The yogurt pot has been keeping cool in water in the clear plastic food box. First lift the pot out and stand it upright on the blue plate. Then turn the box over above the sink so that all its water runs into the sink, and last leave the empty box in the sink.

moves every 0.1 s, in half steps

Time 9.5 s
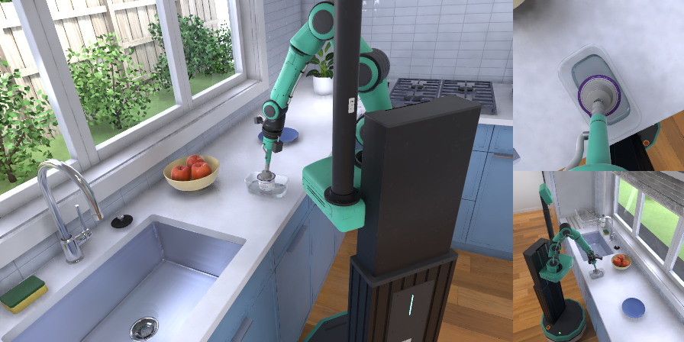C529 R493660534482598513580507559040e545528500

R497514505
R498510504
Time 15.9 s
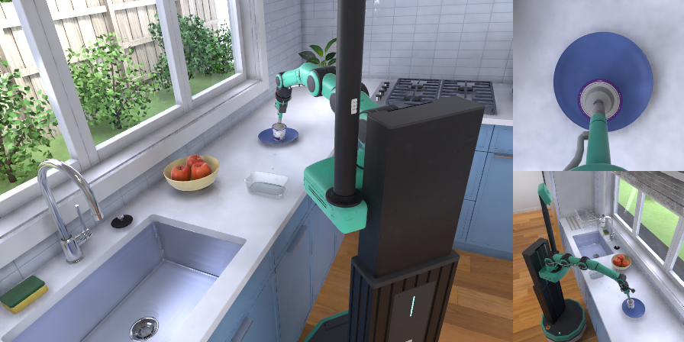C529 R513660650487592538599513502000e548583552

hold
hold
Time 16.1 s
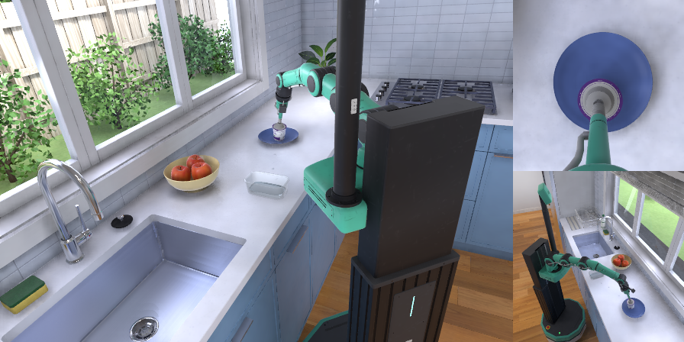C529 R513660650487592537599514502000e548583552

hold
R500502509500500500530
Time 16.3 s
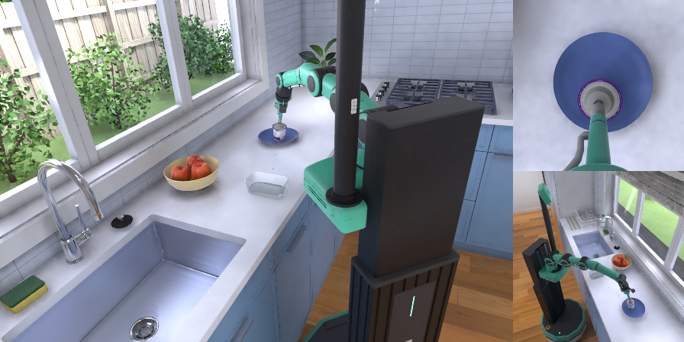C529 R513660650487592537599514502000e548583552

hold
hold
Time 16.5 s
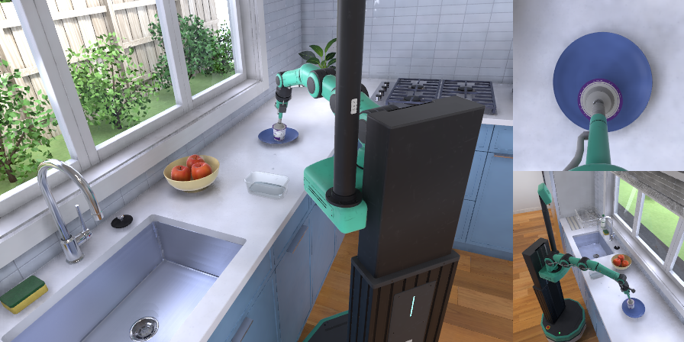C529 R513660650487592537599513502000e548584553

hold
hold
